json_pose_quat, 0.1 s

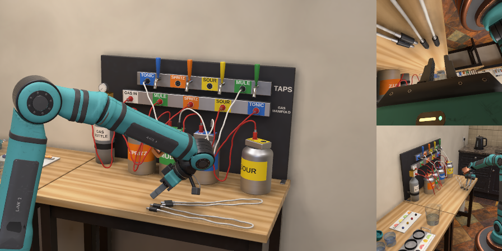R 384 -419 850, 22 66 -71, -95 32 0, 24. Camera -1216 -551 1493, 97 2 -24, 2 -100 3
{"arm": {"position": [0.384, -0.419, 0.850], "rotation": [0.306, -0.539, 0.752, 0.222], "gripper": 0.024}}

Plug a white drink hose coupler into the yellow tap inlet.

{"arm": {"position": [0.384, -0.419, 0.846], "rotation": [0.304, -0.540, 0.753, 0.221]}}
